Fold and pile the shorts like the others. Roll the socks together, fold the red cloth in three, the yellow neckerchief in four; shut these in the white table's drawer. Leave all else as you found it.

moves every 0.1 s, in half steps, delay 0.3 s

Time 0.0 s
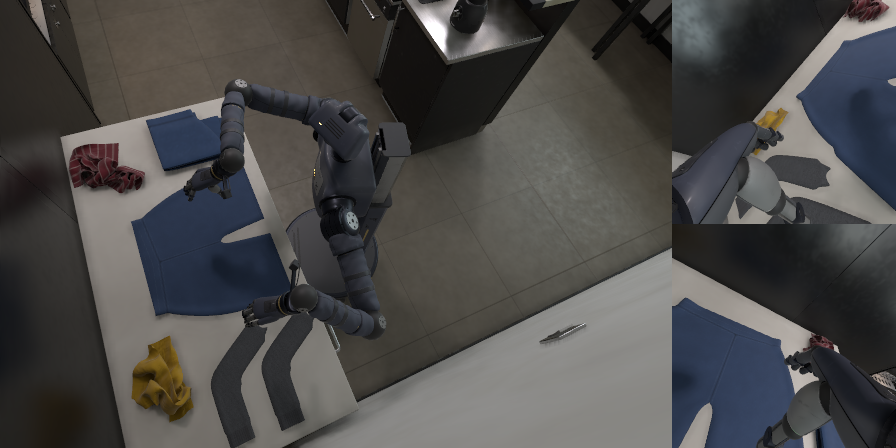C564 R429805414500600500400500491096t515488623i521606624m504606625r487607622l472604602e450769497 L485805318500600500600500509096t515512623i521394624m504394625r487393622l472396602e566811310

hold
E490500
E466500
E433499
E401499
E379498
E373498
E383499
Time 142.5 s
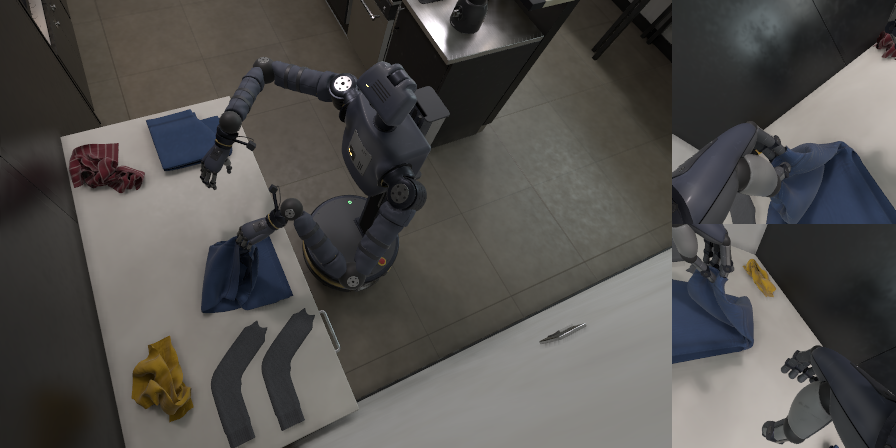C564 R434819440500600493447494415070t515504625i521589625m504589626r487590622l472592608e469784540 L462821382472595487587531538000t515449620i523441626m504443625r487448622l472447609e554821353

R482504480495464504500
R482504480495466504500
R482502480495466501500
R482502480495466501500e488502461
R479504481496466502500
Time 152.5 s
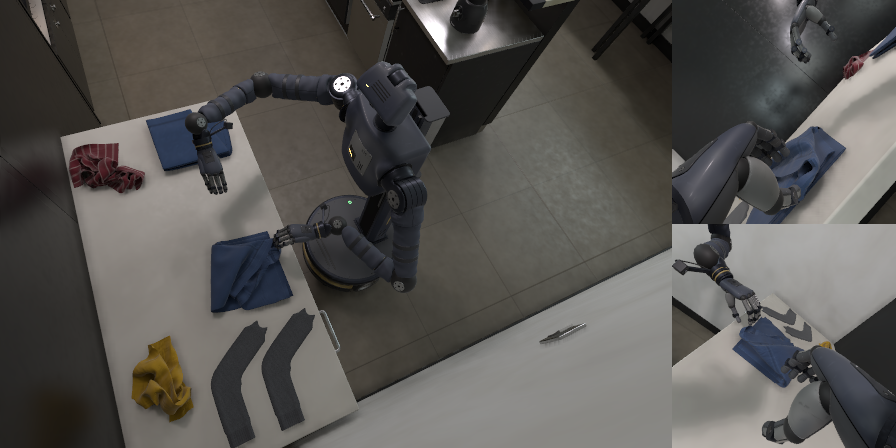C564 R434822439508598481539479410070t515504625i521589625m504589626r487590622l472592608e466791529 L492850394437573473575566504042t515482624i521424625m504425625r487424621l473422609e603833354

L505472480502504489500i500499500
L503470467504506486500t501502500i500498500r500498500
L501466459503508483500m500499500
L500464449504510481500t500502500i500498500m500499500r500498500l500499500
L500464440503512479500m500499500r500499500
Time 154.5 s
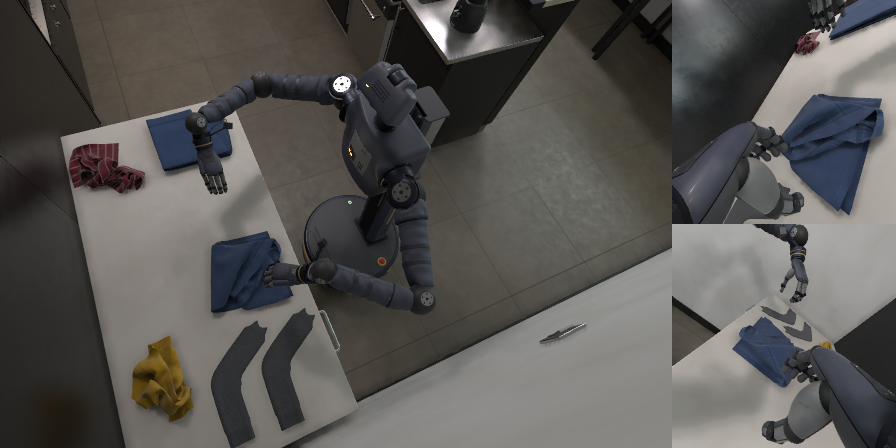C564 R434822439508598481539479410070t515504625i521589625m504589626r487590622l472592608e466791529 L494820348487599495597512479060t515490624i521416625m504416625r487416622l473414609e600785325

L476528525501514494500m500501500r500502500l500502500
L469538533502518492500t500493500i500504500m500502500
L463544539502522492500t500497500i500503500m500503500r500502500l500502500
L461546542502524492500t501490499i500506500m500503500
L462546541502522492500t500501500i500501500m500503500r500502500l500502500e439524513
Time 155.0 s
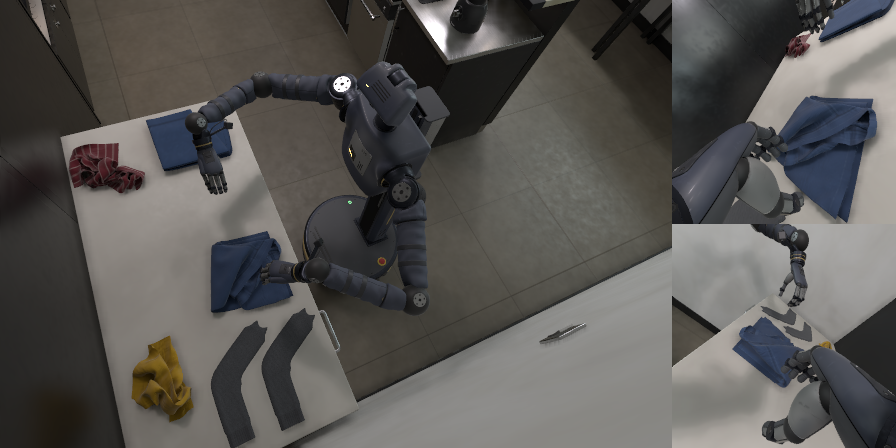C564 R434822439508598481539479410070t515504625i521589625m504589626r487590622l472592608e466791529 L491824352490599496596509472058t515490624i521416625m504416625r487417622l473415609e595789325

L468540535502520492500t500502500
L474532529501516494500t499503500i500499500
L481524524500512496500t500501500
L486516515499510497500
L493508508
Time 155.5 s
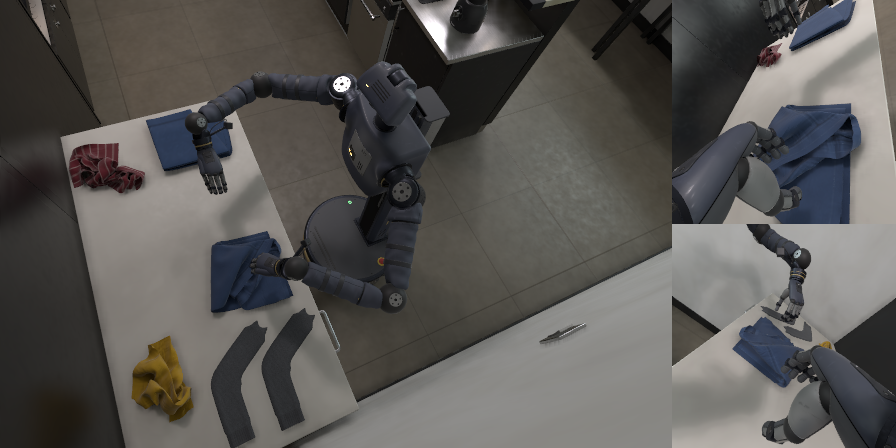C564 R434822439508598481539479410070t515504625i521589625m504589626r487590622l472592608e466791529 L482836362497600499588502453049t515485624i521421625m504420625r487419622l473418609e579796328

hold
hold
hold
B498500505
B493500518
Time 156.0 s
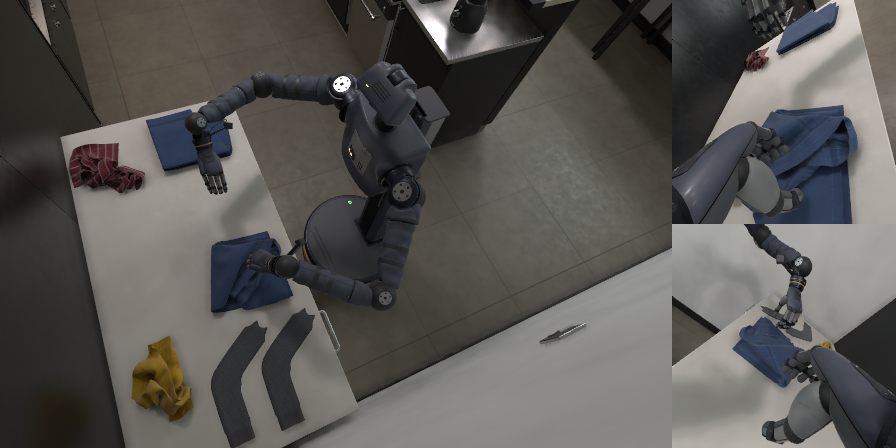C564 R434822439508598481539479410070t515504625i521589625m504589626r487590622l472592608e466791529 L479840366500600499585500447050t515486624i521420625m504420625r487420622l473418609e574799330

B486500536
L507498497 B480499552
R507496497 B476499562
R505498496 B476499562
B478499555
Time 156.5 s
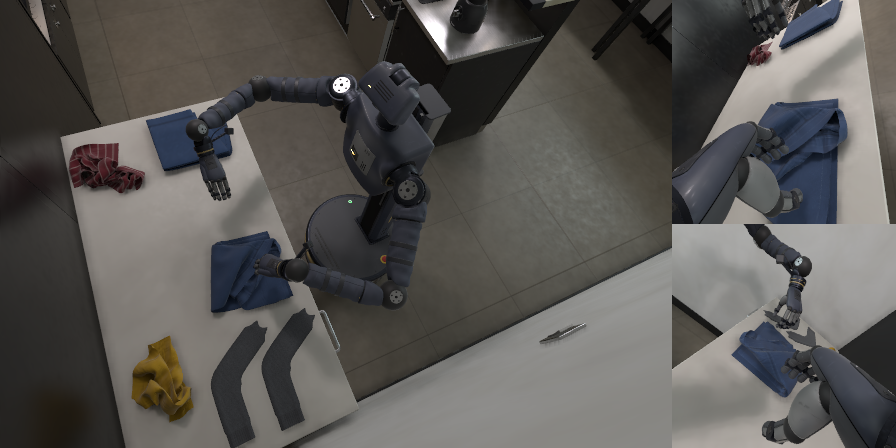C564 R439823431510598482544479413070t515504625i521589625m504589626r487590622l472592608e466791524 L488840361500600499588500453050t515486624i521420625m504420625r487420622l473418609e583799331

B483499542
L496500502501500499500 B490500523
R497500503
R493502504 L493500501
hold
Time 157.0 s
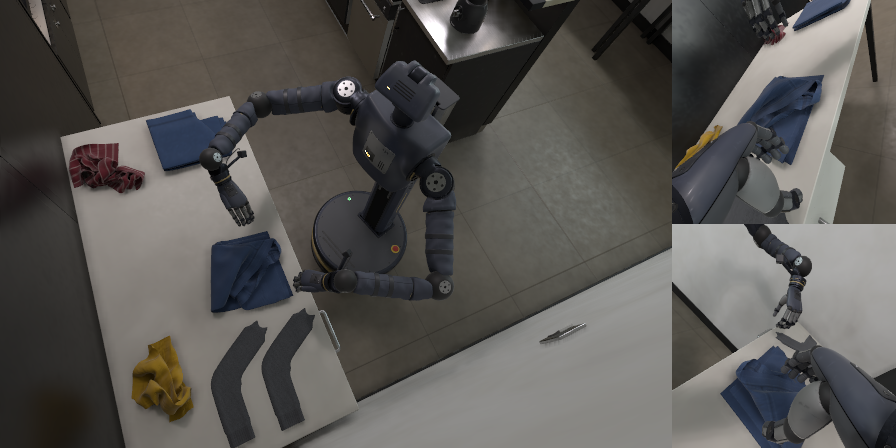C564 R459822408512598484561480424070t515504625i521589625m504589626r487590622l472592608e466791503 L522840350500600500596500471050t515486624i521420625m504420625r487420622l473418609e623799341

hold
hold
hold
hold
hold
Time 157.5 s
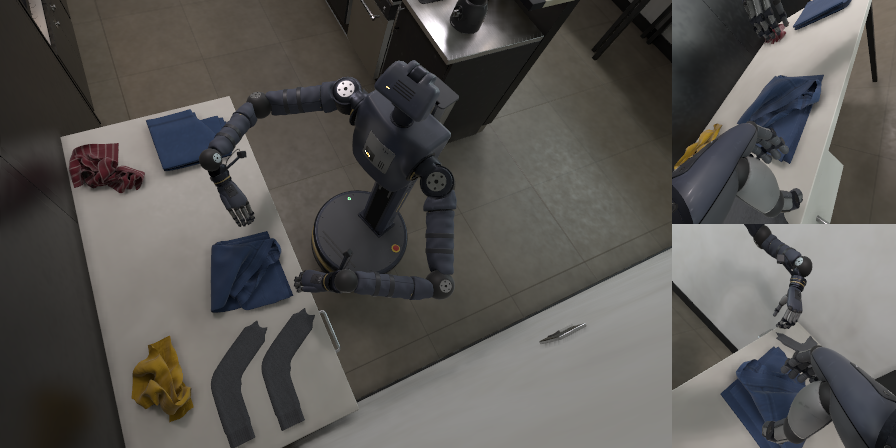C564 R458822409513598484561479423070t515504625i521589625m504589626r487590622l472592608e466791504 L521840350500600500596500471050t515486624i521420625m504420625r487420622l473418609e622799341

E494494
E481477
E468461
E467459
hold
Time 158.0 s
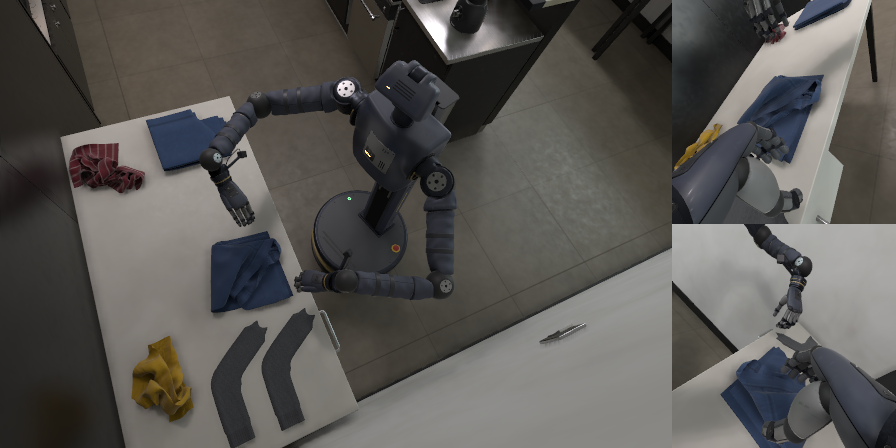C564 R458822409513598484561479423070t515504625i521589625m504589626r487590622l472592608e466791504 L521840350500600500596500471050t515486624i521420625m504420625r487420622l473418609e622799341

hold
hold
hold
hold
hold
